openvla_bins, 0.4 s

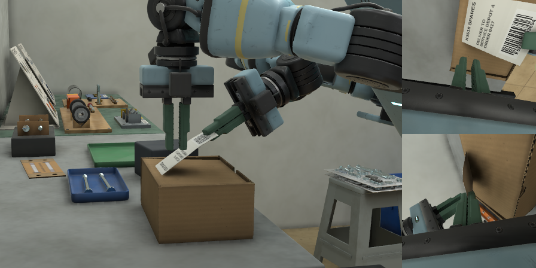R 19 -3 1100, -77 53 -35, 48 85 23, 0. L -40 13 1027, -1 99 16, 98 -2 20, 10. Base. Camera 320, 1 -99 -15

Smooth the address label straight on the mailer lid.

138 153 134 128 128 128 0 120 132 169 128 128 127 1 128 128 128
